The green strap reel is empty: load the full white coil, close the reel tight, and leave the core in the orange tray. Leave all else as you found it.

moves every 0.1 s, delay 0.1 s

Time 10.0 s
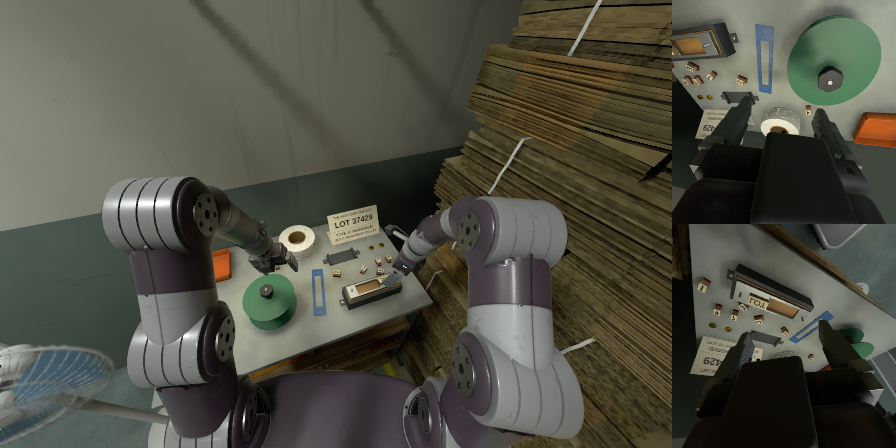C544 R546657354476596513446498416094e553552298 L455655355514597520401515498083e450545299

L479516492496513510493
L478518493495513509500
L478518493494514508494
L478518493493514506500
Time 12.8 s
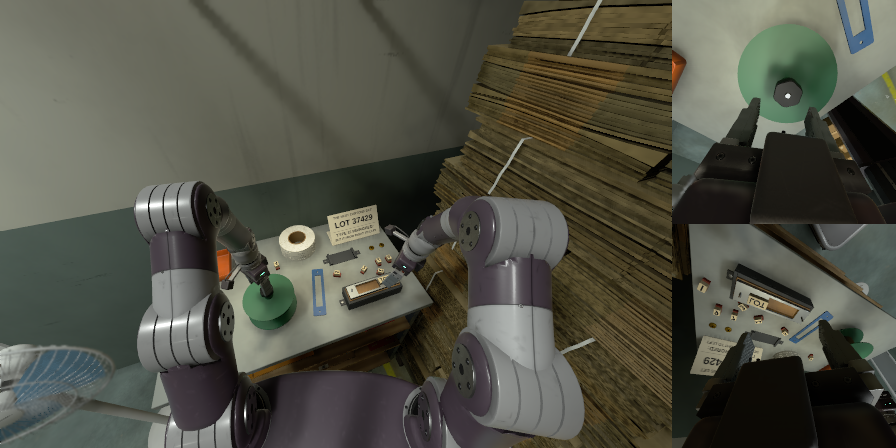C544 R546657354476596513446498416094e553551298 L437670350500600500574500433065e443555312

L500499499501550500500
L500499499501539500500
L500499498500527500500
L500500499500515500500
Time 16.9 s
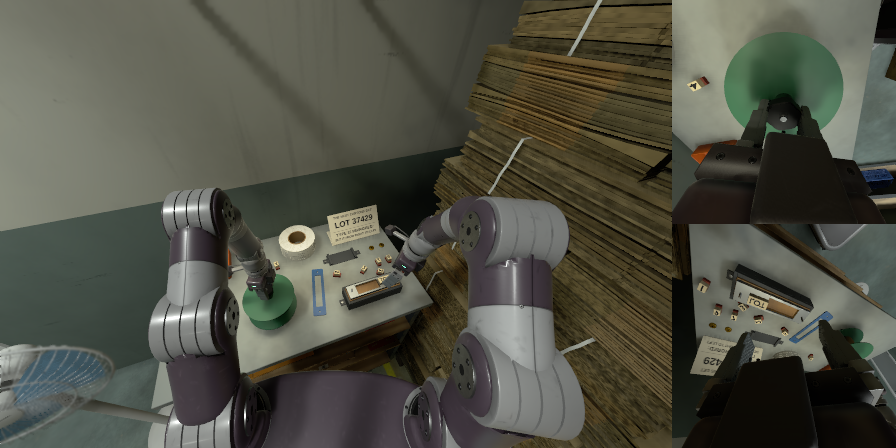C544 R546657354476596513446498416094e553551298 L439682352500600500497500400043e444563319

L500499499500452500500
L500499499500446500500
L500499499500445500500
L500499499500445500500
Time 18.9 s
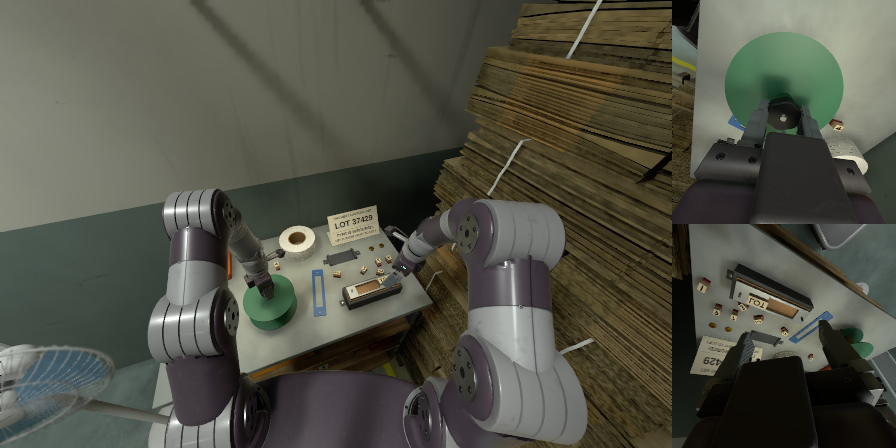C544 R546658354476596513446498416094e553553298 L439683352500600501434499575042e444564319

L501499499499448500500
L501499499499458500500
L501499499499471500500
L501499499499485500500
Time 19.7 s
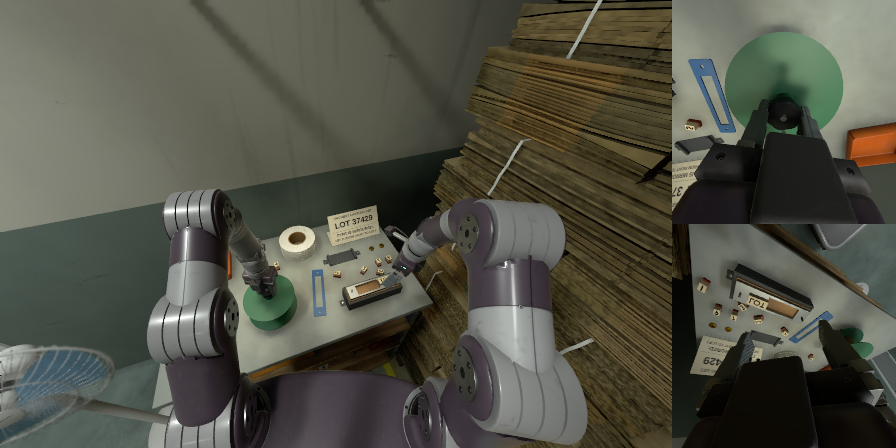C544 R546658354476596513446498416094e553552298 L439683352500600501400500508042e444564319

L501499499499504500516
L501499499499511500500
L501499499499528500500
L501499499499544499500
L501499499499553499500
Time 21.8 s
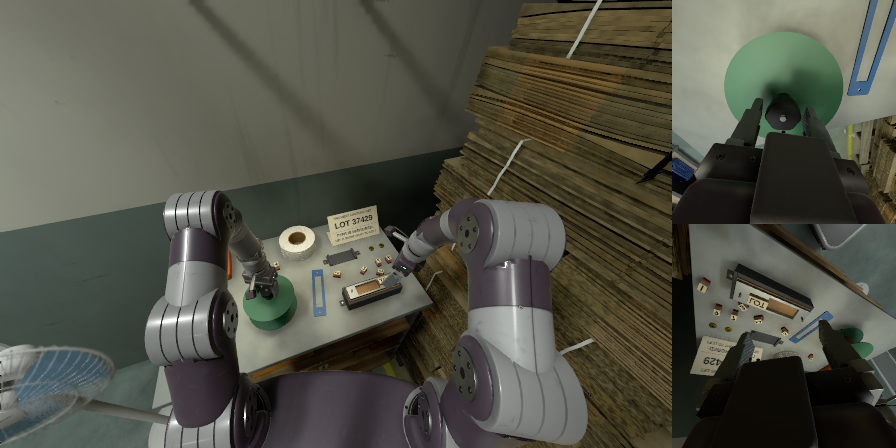C544 R546658354476596513446498416094e553552298 L439683352500600500597500474058e444564319

L500499499500553499500
L500499499500553500500
L500499499500553500500
L500499499500554500500
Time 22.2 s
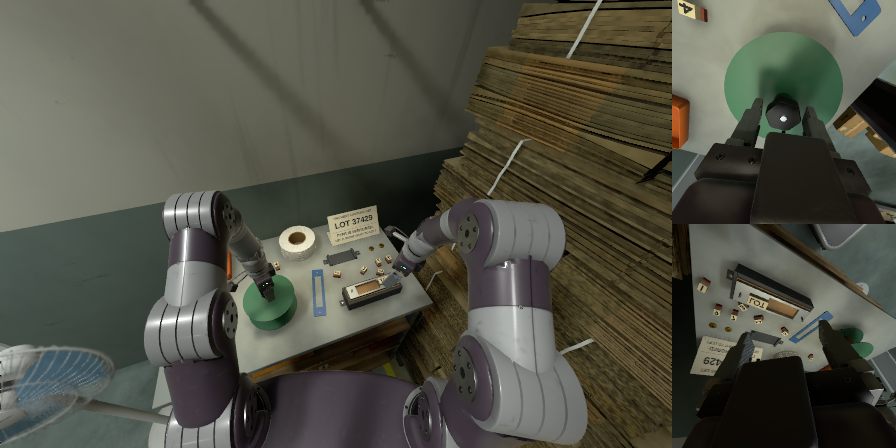C544 R546658354476596513446498416094e553552298 L439683352500600500550500413058e444564318

L500499498501554500500
L500499499501553500500
L500499499500551500500
L500499499500541500500
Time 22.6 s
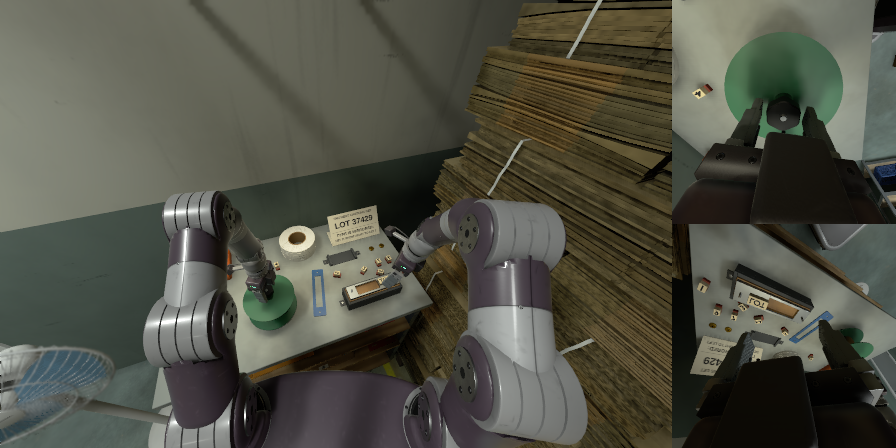C544 R546658354476596513446498416094e553552298 L439683352500600500474500403058e444564318

L500500499500529500500
L500499499500515500500
L501499499500503500460
L500499499500494500460
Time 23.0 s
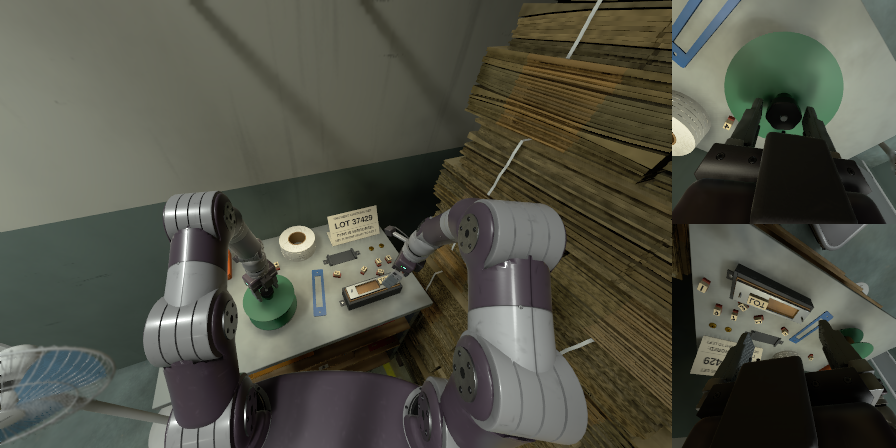C544 R546658354476596513446498416094e553552298 L439683352500600500434500425058e444564318

L500499499500486500460
L500499499500470500490
L500499499500455500490
L500499499500448500490
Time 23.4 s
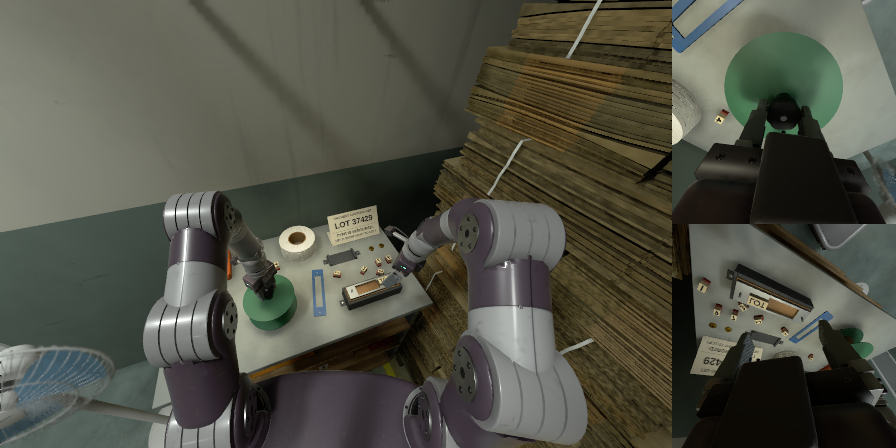C544 R546658354476596513446498416094e553552298 L439683352500600500453500412045e444564318

L500499499500447500500
L500499499500447500500
Re500501501 L500499499500447501500e500499504
L500499499500447501500
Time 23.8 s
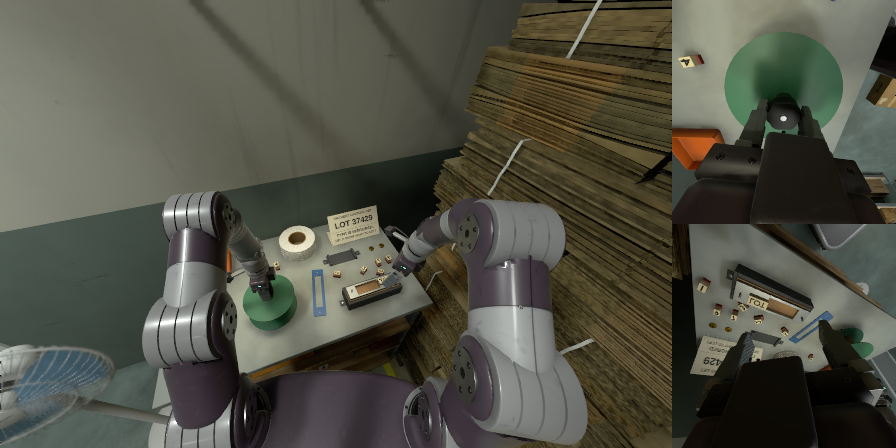C544 R546658354476596513446498416094e553552298 L439683352500600500527500404045e444564318

L500499499500447500500
L500499499500447500500
L500499499500447501500
L500499499500447501500
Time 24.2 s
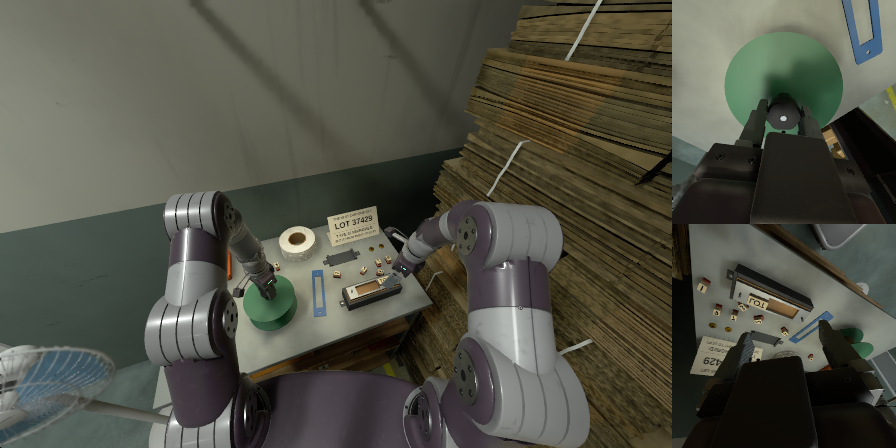C544 R546659354476596513446498416094e553553298 L439684352500600500587500451045e444565319

L500499499499447500500
L500499499499447501500
L501499499500447501500
L501499499500447501500
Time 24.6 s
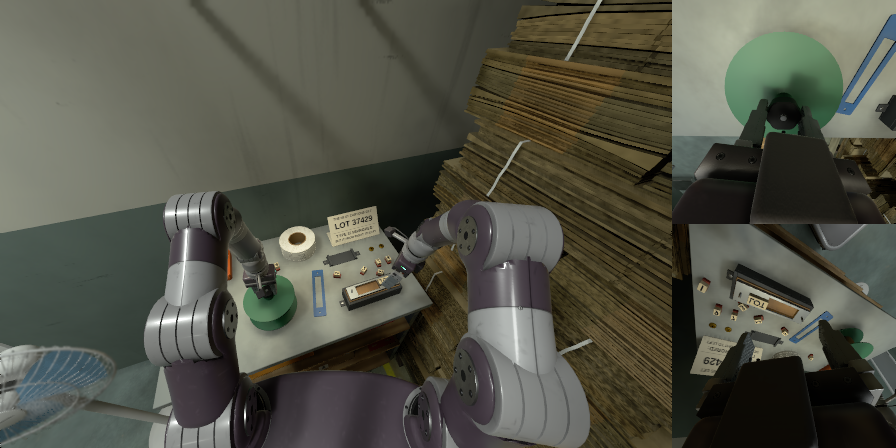C544 R546659354476596513446498416094e553553298 L439684352500600500597500526045e444565319

L501499499500447501500
L501499499500447501500
L501499499499447501500
L501499499499447501500
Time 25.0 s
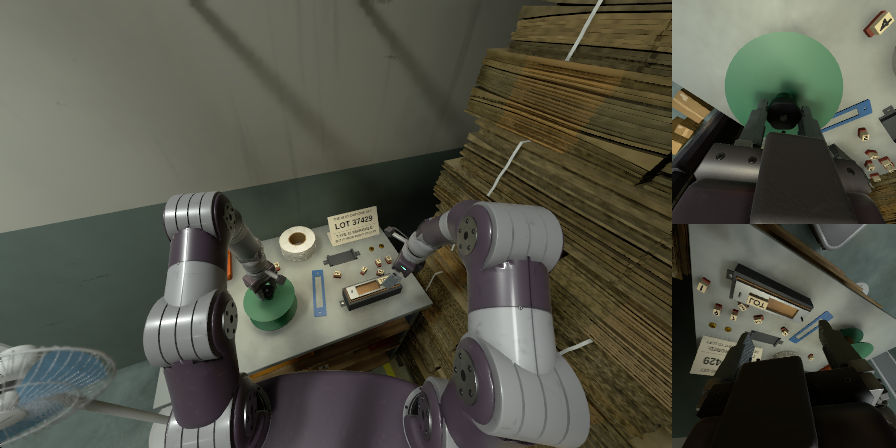C544 R546659354476596513446498416094e553553298 L440683352500600501551499586045e444565319

L501499499499447501500
L501499499499447500500
L501499499499447500500
L501499499499447500500
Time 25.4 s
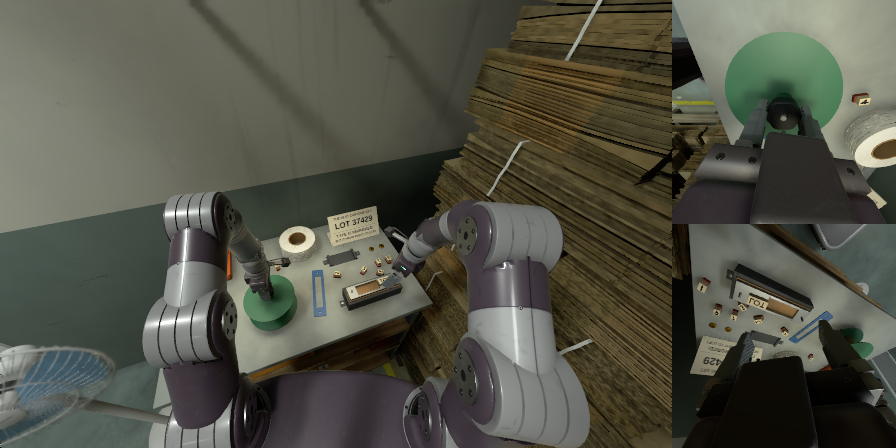C544 R546659354476596513446498416094e553553298 L439683352500600501476499597045e444565318

L501499499499447500500
L501499499499446500500
L501499499499448500500
L501499499499459500500
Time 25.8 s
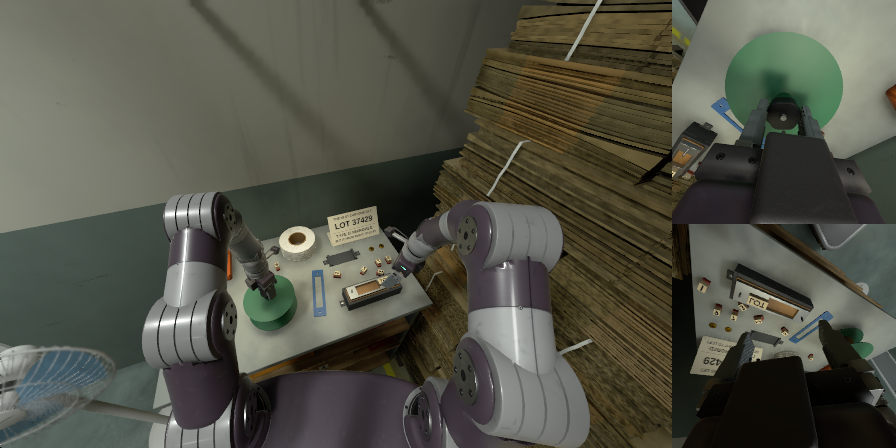C544 R546659354476596513446498416094e553553298 L439683352500600501415499552045e444565318

L501499499499471500500
L501499499500485499500
L501499499500495499500
hold
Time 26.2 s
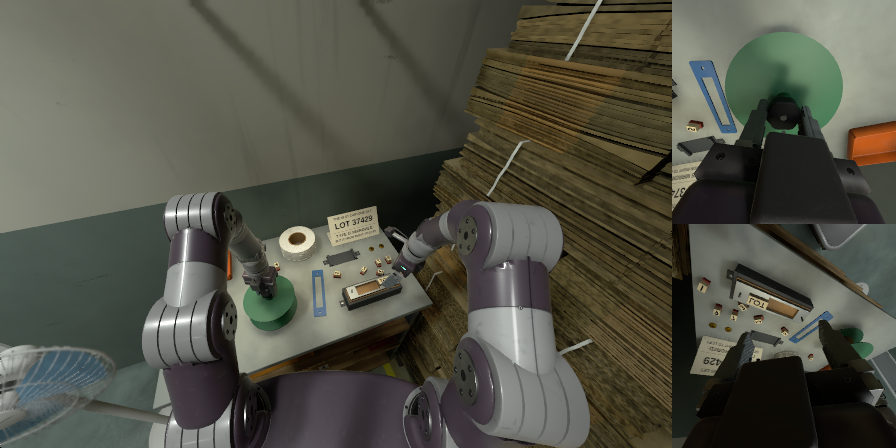C544 R546659354476596513446498416094e553553298 L439683352500600501400500509045e444565318

hold
L501499499500504500513
L501499499500511500500
L500499499500529499500
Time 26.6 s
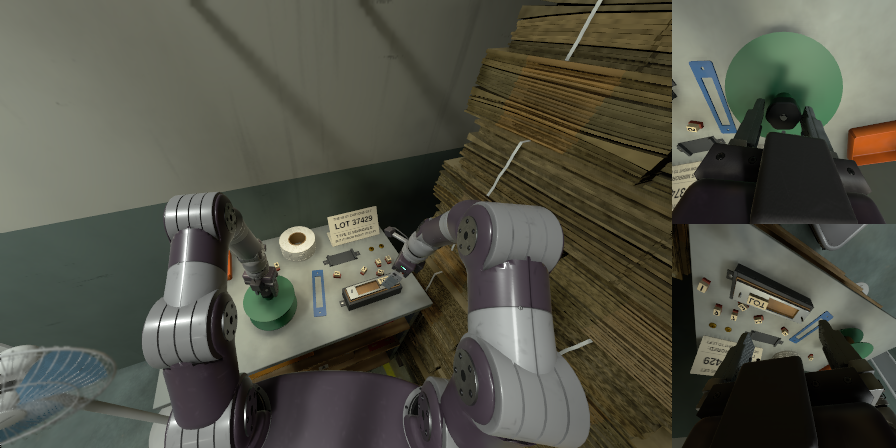C544 R546659354476596513446498416094e553553298 L439683352499600501401499513058e444565318

L500499499500546499500
L500500499500554499500
L500500499500556500500
L500499499500556500500
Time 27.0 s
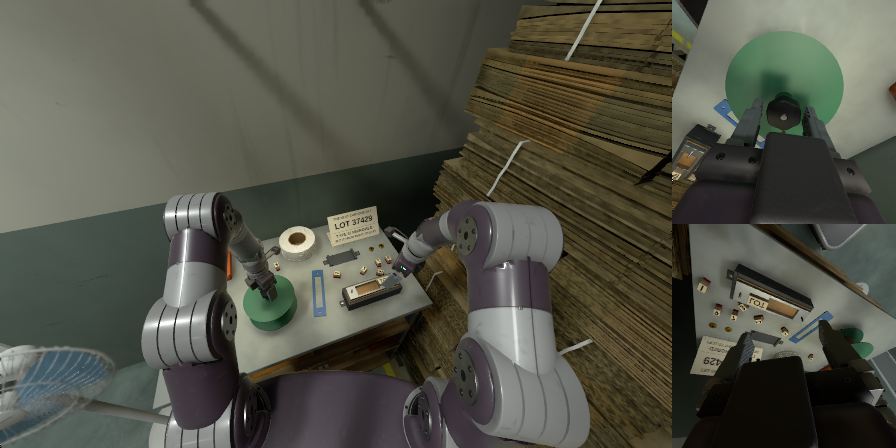C544 R546659354476596513446498416094e553553298 L439683352500600500429500571058e444565318

L500499499500556500500
L500499498500556499500
L500499498500556499500
L500499499500556500500
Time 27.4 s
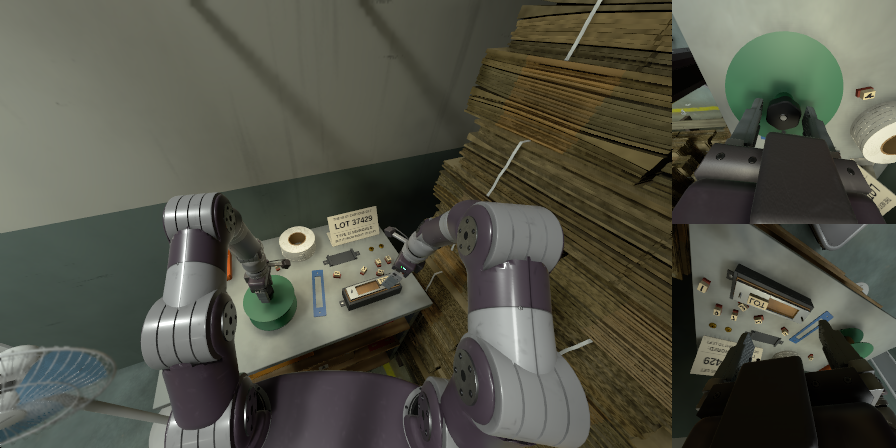C544 R546659354476596513446498416094e553553298 L439683352500600500504500600058e444565318

L500499499500556500500
L501499499500556500500
L500499499500556500500
L500499499500556500500
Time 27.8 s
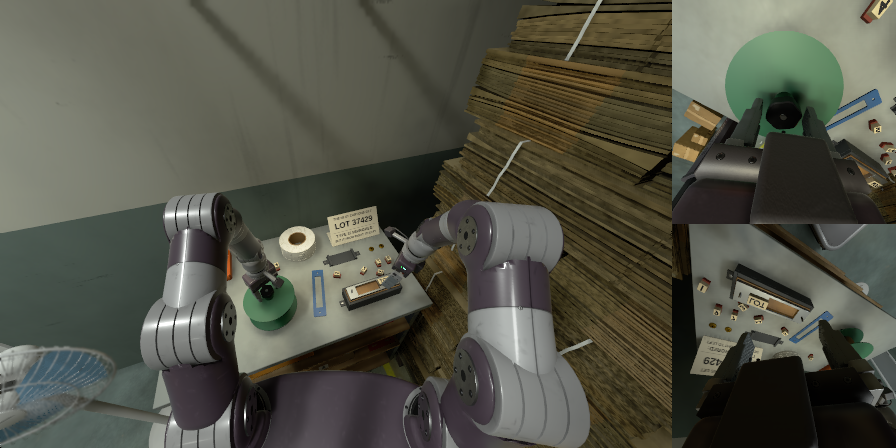C544 R546659354476596513446498416094e553553298 L439683351500600500576500565058e444565318

L500499499500556500500
L500499500500557499500
L500499500500557499500
L500499499500556500500
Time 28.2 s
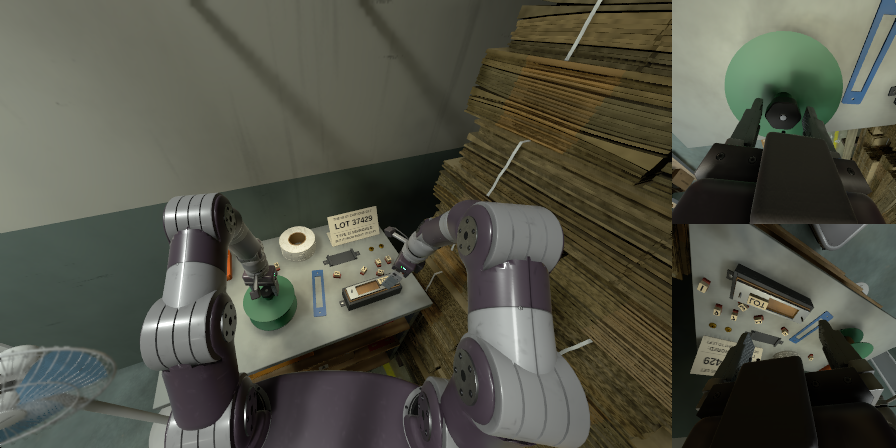C544 R546659354476596513446498416094e553553298 L439683352500600500599500488058e444565318

L500499499501556500500
L500499499501556500500
L500500499500556500500
L500500498500556500500
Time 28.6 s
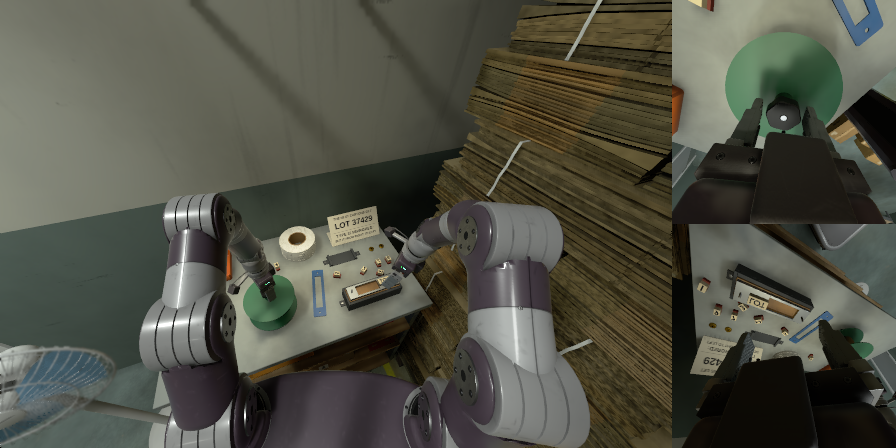C544 R546659354476596513446498416094e553553298 L439683352500600501559500419058e444565318

L500499498500556500500
L500499499500556500500
L500499499500556500500
L500499499500556499500
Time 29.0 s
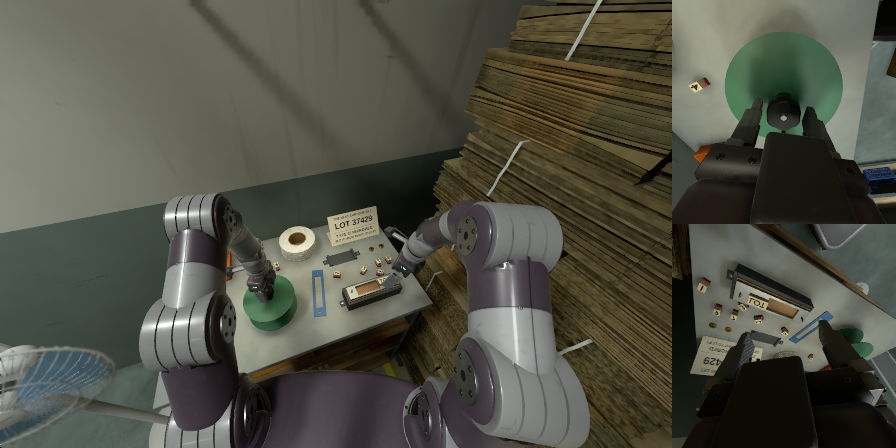C544 R546659354476596513446498416094e553553298 L439683352500600500481500402058e444565318

L500499499500554499500
L500499499500543500500
L500499499501529500500
L501499499501514500500
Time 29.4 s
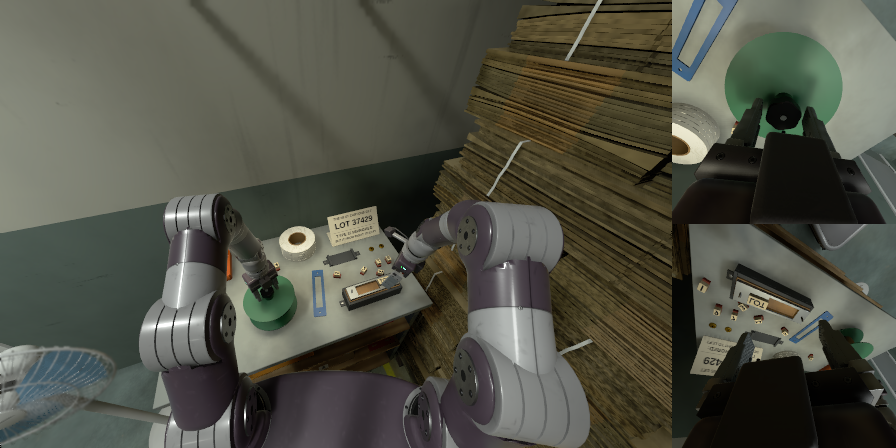C544 R546659354476596513446498416094e553553298 L439683352500600500422500437058e444565318

L500499499500503500460
L500499499500494500460
L500500499500486500460
L500500499500469500490
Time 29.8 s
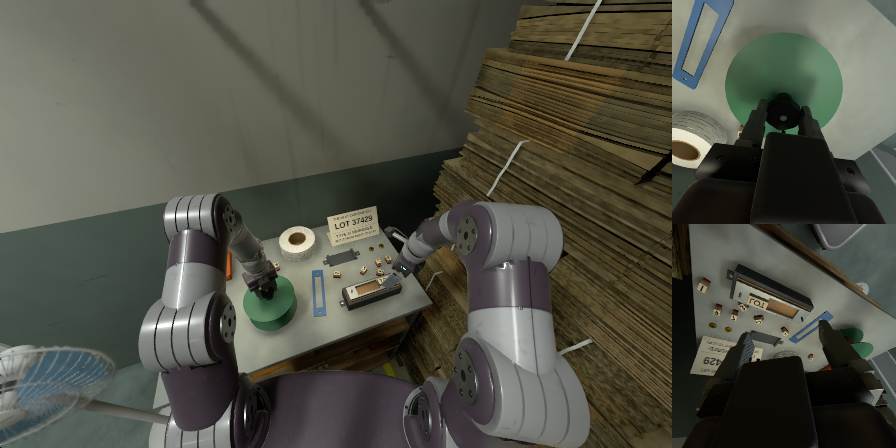C544 R546659354476596513446498416094e553553298 L439683352500600500421500438045e444565318

L500499499500453500490
L500499499500445500490
L500499499500444501500
L500499499500445501500
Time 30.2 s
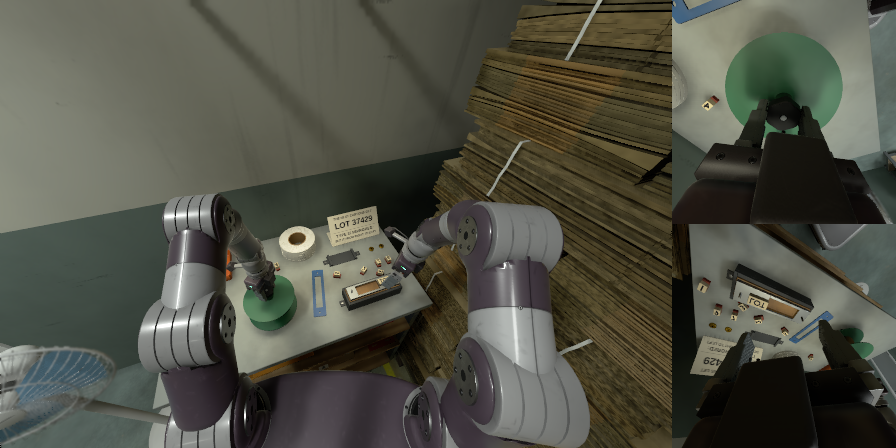C544 R546659354476596513446498416094e553553298 L439683352500600500477500403045e444565317

L500499499500445500500
L500499499500444500500
L500499499499444501500
L500499499499444500500
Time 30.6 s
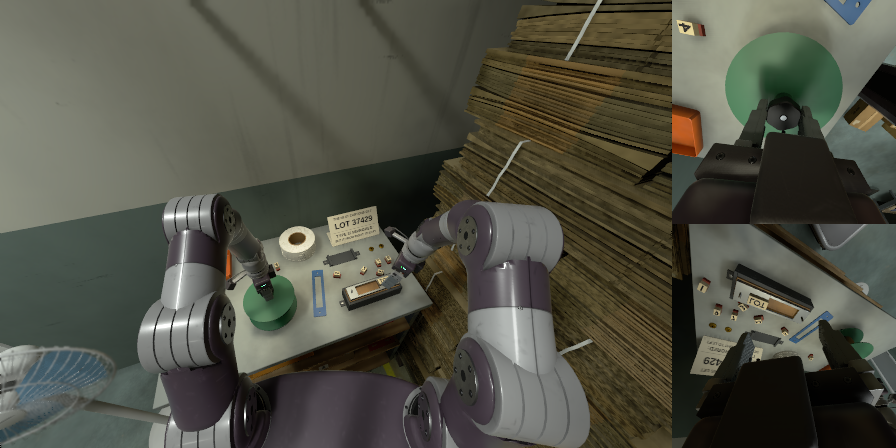C544 R546659354476596513446498416094e553553298 L439683352500600501555500417045e444565317

L500499499500444500500
L500499498500445500500
Re500501501 L500499498499445500500e500499504
L500499498499444500500
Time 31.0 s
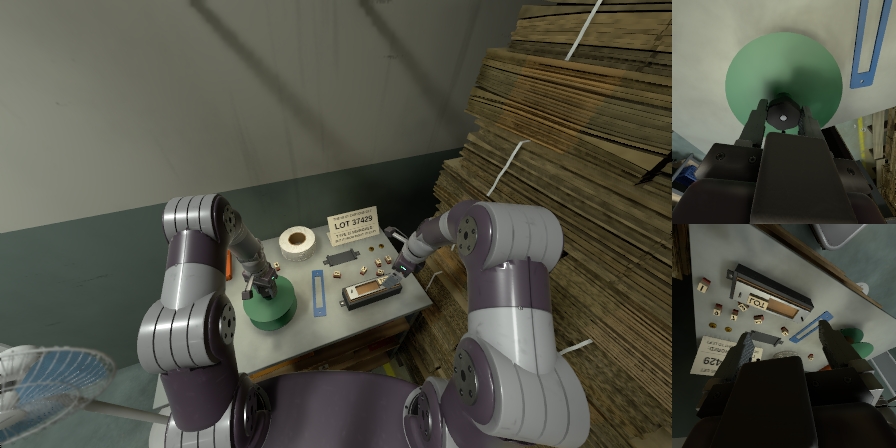C544 R546659354476596513446498416094e553553298 L439683352500600501598500482045e444565317

L500499498500444500500
L501499498500444500500
L501499498499444500500
L501499498499444500500
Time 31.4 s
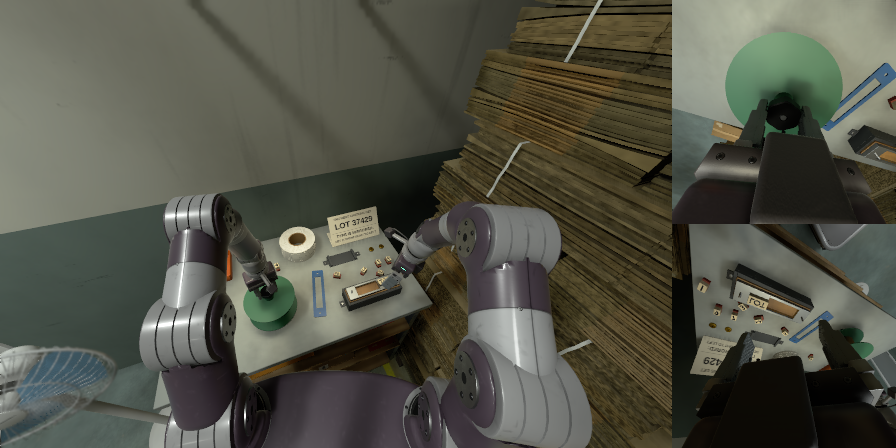C544 R546660354476596513446498416094e553554298 L439684352500600501580500560045e444565318

L501499499499444500500
L501499499499445500500
L501499499499445500500
L501499499499444500500
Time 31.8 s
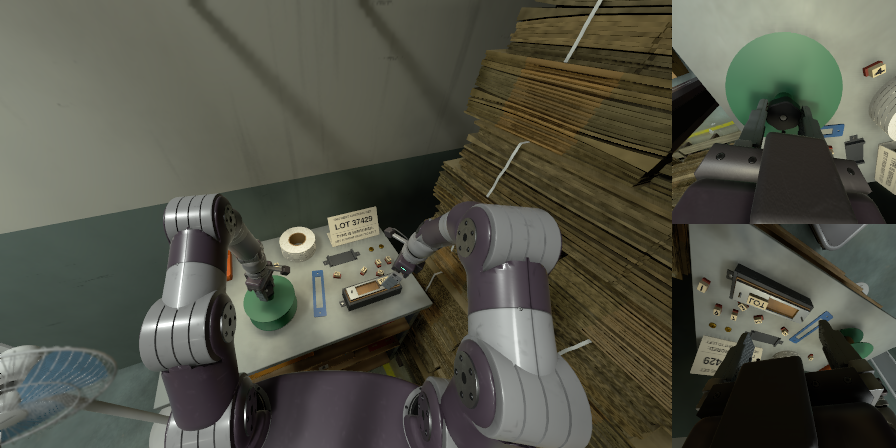C544 R546660354476596513446498416094e553554298 L439684352500600501511499599045e444565318

L501499499499444500500
L501499499499444500500
L501499499499444500500
L501499499499444500500
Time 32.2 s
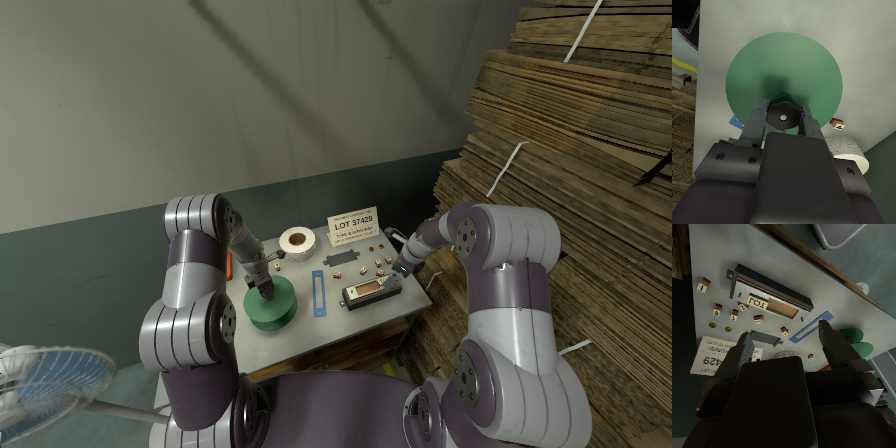C544 R546660354476596513446498416094e553554298 L439684352500600501435499576045e444565318

L501499499499447500500
L501499499499458500500
L501500499499471500500
L501500499500484500500
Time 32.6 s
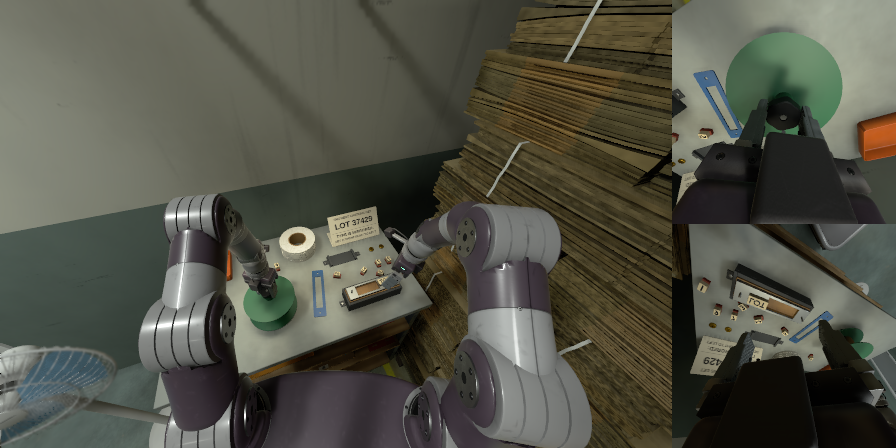C544 R546660354476596513446498416094e553554298 L439684352500600500402500518045e444565318

hold
hold
hold
L500499499500500500500
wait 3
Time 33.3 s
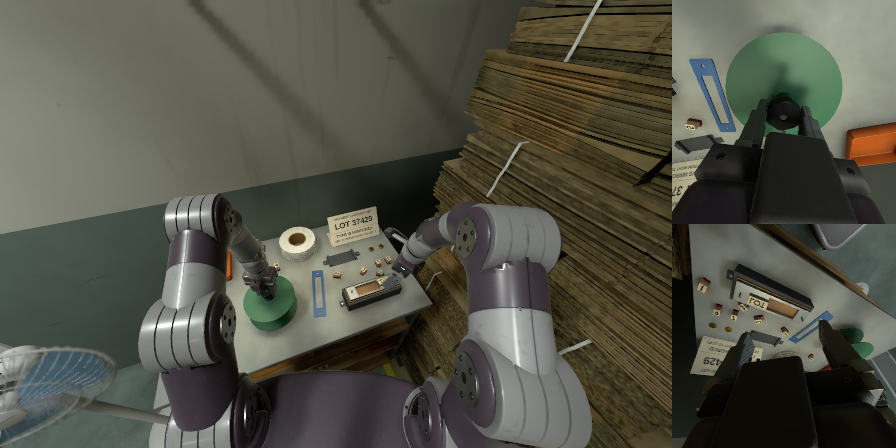C544 R546660354476596513446498416094e553554298 L439684351500600500400500508045e444565318

L501499499500504500513
L501500499500512500500
L500500499500529500500
L500499499500546499500
L500499499500555499500
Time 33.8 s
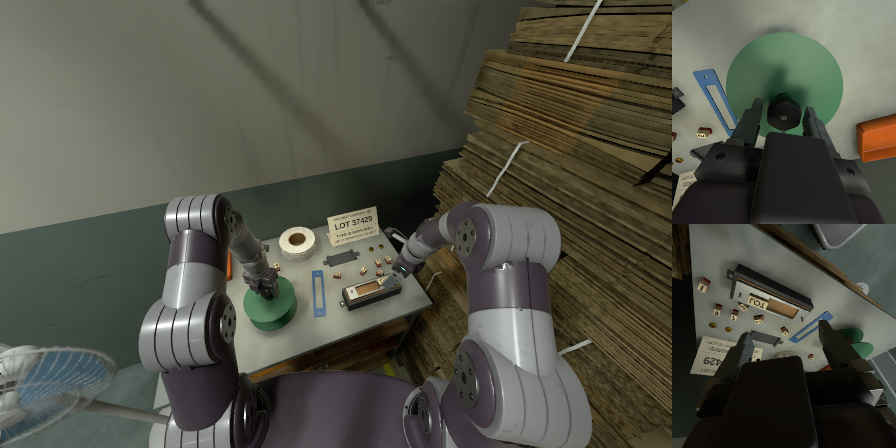C544 R546660354476596513446498416094e553554298 L439684352500600500404499529058e444566318

L500499499500557500500
L500499499500557500500
L500499499500557500500
L500499499500557499500
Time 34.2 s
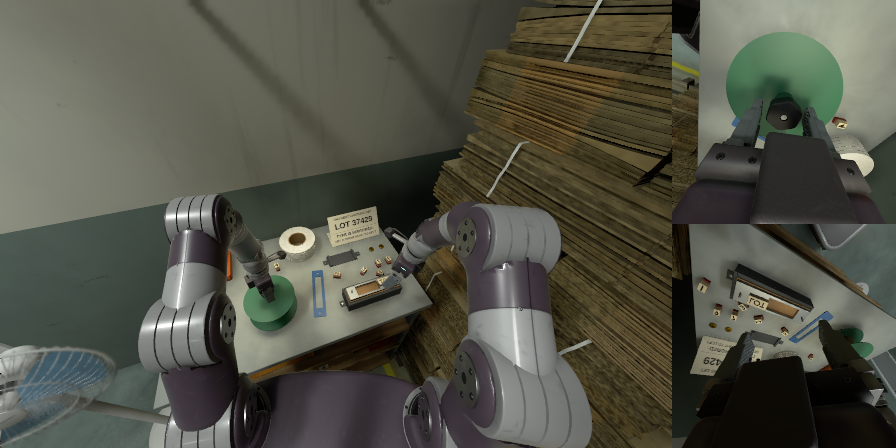C544 R546660354476596513446498416094e553554298 L439684352500600500455500589058e444566318

L500499499500557499500
L500499499500556500500
L500499499500556500500
L500499500500557500500
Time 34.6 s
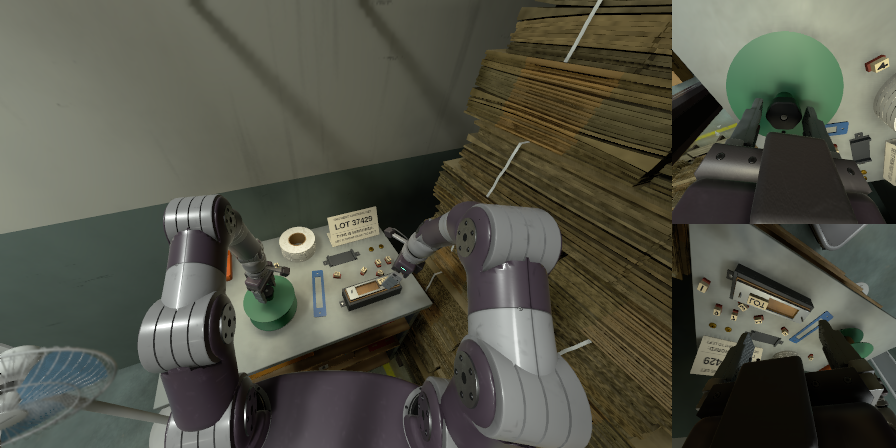C544 R546660354476596513446498416094e553554298 L439684351500600500536500593058e444566317

L500500499500557499500
L500500499500557499500
L500499499500556500500
L500499499500556500500
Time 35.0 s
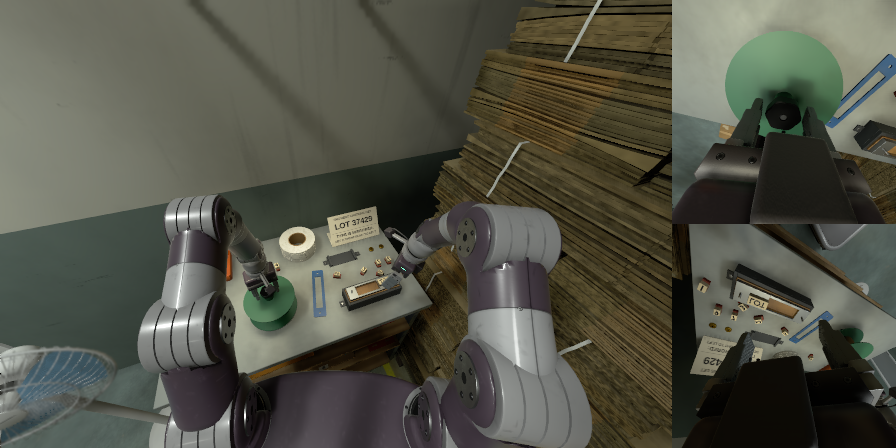C544 R546660354476596513446498416094e553554298 L439684352500600500593500536058e444566318

L501499499500557500500
L500499499500557499500
L500499499500557499500
L500499499501557500500
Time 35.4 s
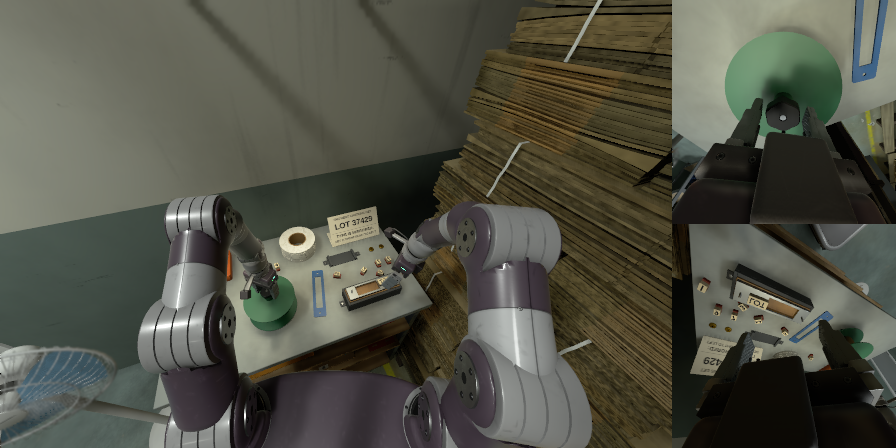C544 R546660354476596513446498416094e553554298 L439684352500600500590500455058e444566318

L500499499501557500500
L500499499500556500500
L500499499500556500500
L500499499500557500500
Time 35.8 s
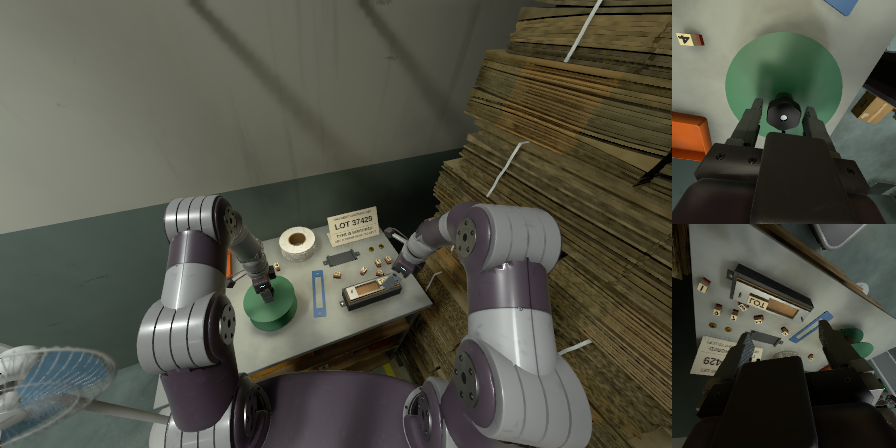C544 R546660354476596513446498416094e553554298 L439684352500600500528500404058e444566317

L500499499500555500500
L500499499500543499500
L500499499500529499500
L500499499501515500500
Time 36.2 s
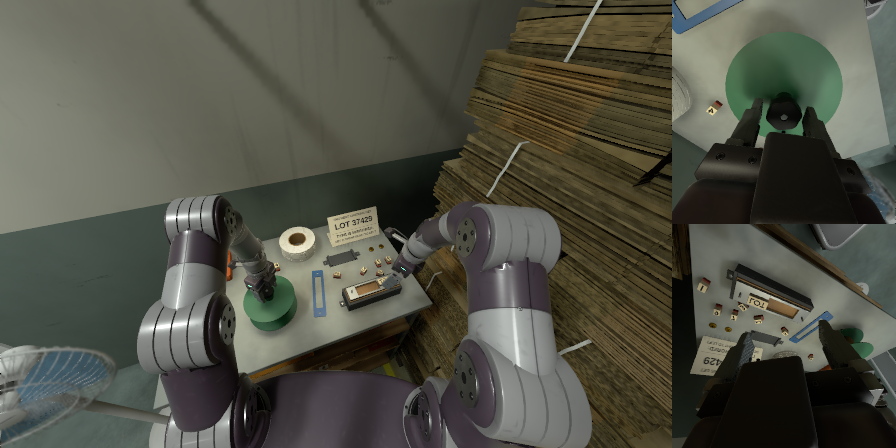C544 R546660354476596513446498416094e553554298 L439684352500600500454500411058e444566317

L500500498501503500460
L500499498500494500460
L500499499500485500460
L500499499500469500490
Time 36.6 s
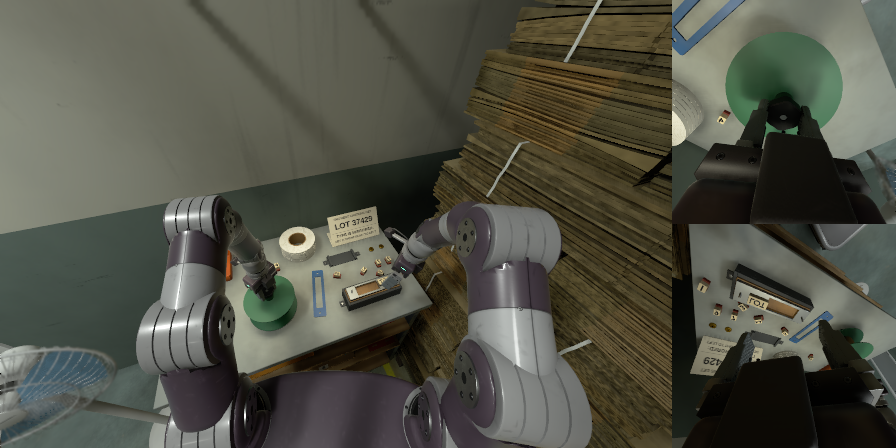C544 R546660354476596513446498416094e553554298 L439684352500600500446500416043e444566317

L500499499500453501490
L500499499500445501490
L500499499500444500500
L500499499500444500500
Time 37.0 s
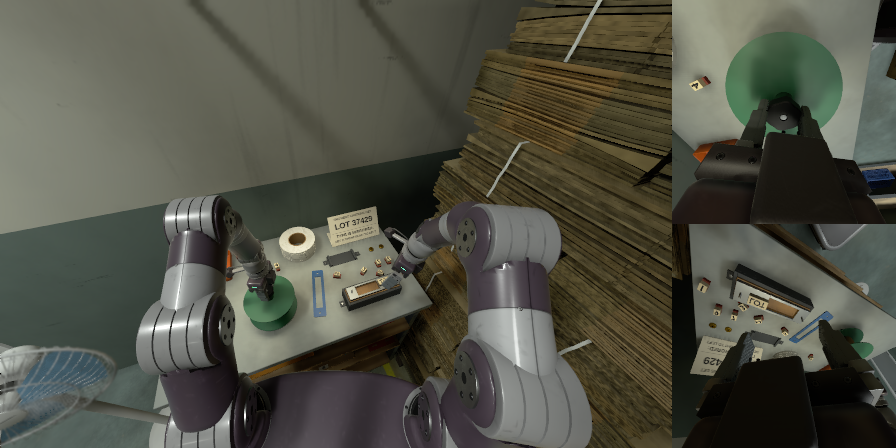C544 R546660354476596513446498416094e553554298 L439684352500600501503501400043e444566317

L500499499499444500500
L500499499499444500500
L500499499500443500500
L500499499500443500500
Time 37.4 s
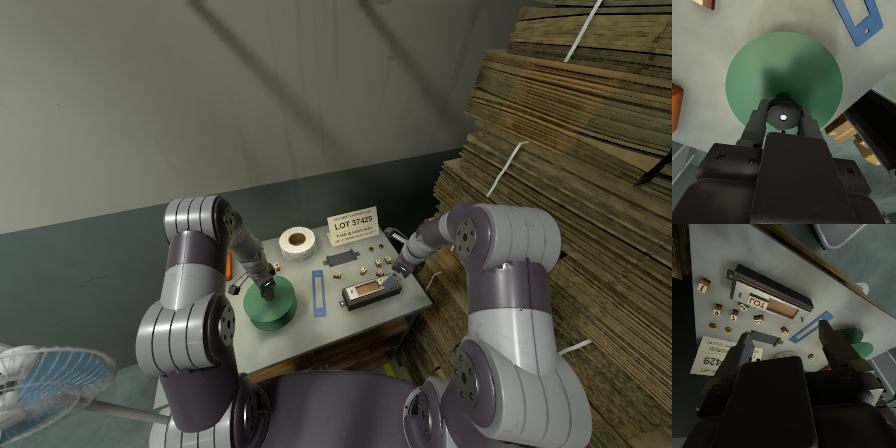C544 R546660354476596513446498416094e553554298 L439684352500600501575500434043e444566317

L500499499500444500500
L500499499500444500500
L500499499500444500500
L500499499500443500500
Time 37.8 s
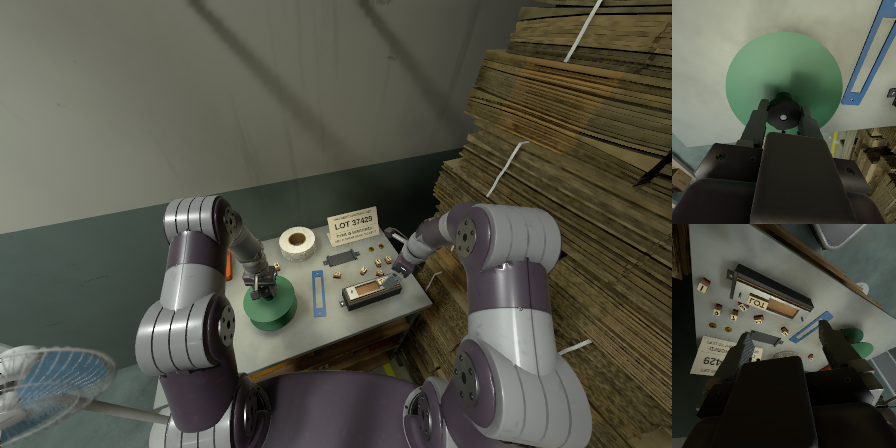C544 R546660354476596513446498416094e553554298 L439684352500600501599500510043e444566317

L500499499500443500500
L500499499500444500500
L500499499500444500500
L500499499499444500500
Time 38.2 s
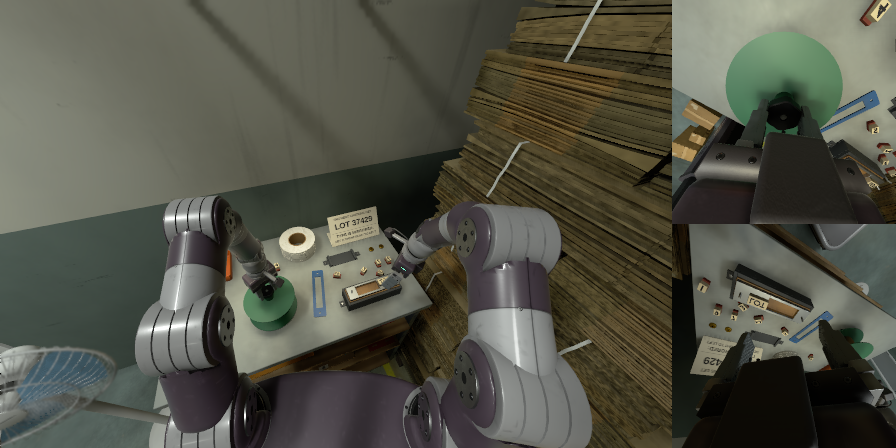C544 R546660354476596513446498416094e553554298 L439684352500600501560500580043e444566317

L500499499499444500500
L500499499500444501500
L500499499500444501500
L500499499499443500500
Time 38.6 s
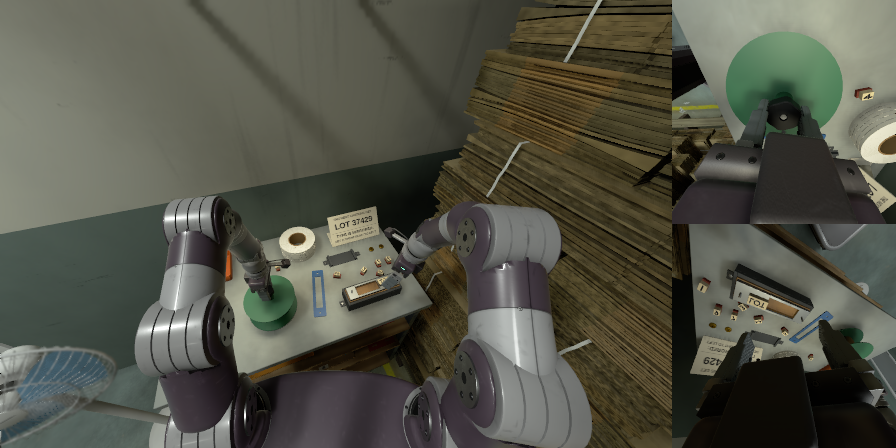C544 R546660354476596513446498416094e553554298 L439684352500600501482499598043e444566317

L501499499499443500500
L501499499499444500500
L500499499500446500500
L500499499500457500500
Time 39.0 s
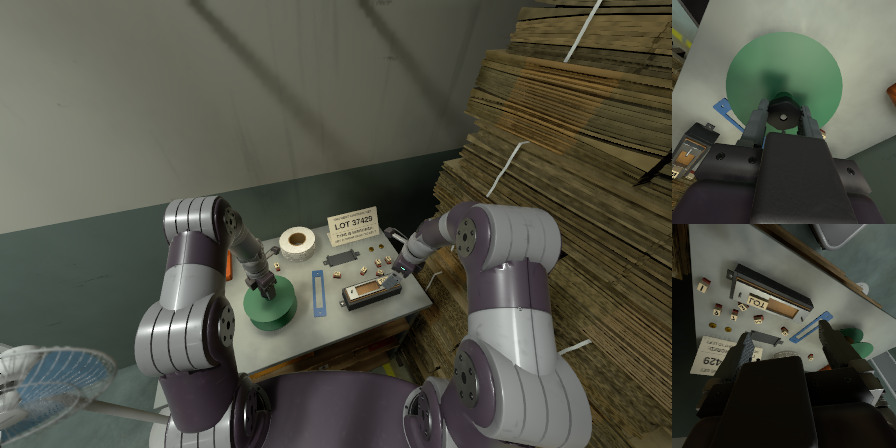C544 R546660354476596513446498416094e553554298 L439683352500600501415500553043e444566317

L500499499499470500500
L500499499500485500500
L501499499500495500500
hold
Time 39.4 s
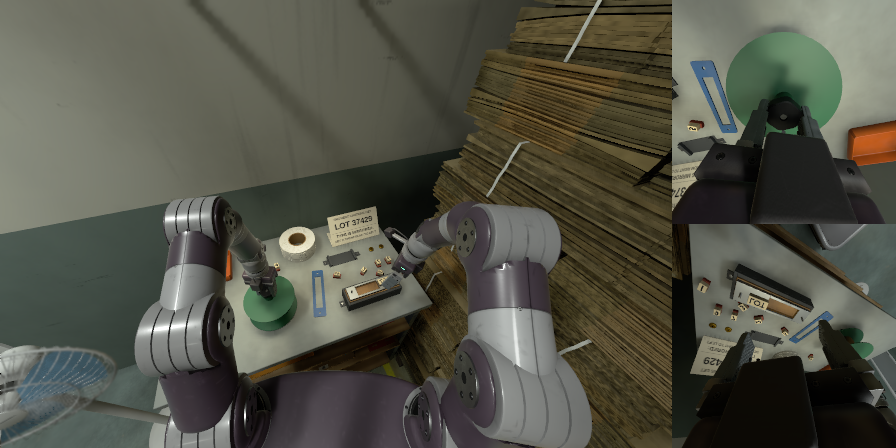C544 R546660354476596513446498416094e553554298 L439683352500600500400500510043e444566317

hold
R500499499501497499500 L501499499500504500515
R498499499502494499500 L501499500500511500500
R497500498502490498500e499501500 L500499499500529499500e499499504
